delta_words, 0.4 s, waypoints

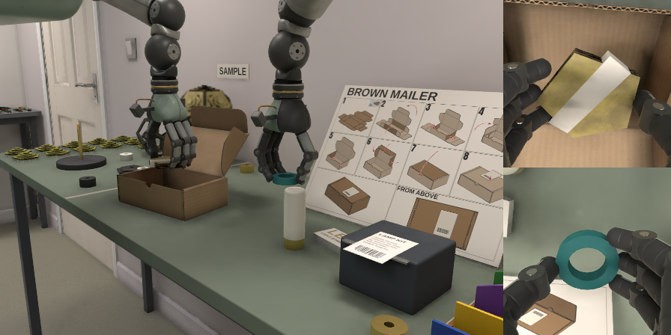R 69 218 863, 0 100 0, -78 0 62, 46, tips 0 -32 145, 23 25 146, 0 31 147, -23 26 146. L -190 216 997, 0 100 0, -79 0 62, 76, tips 0 47 145, 23 -37 147, 0 -47 146, -23 -39 147. Base. Camera 322, 0 23 97, 100 0 0

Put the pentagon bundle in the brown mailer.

R left 61 up 12 near 2 ccw 1 close 15t500505499i500500500m500493499r500500500 L right 13 down 61 near 8 tipaway 0 close 15t500496500i500500500m500506500r500500500 B500500500
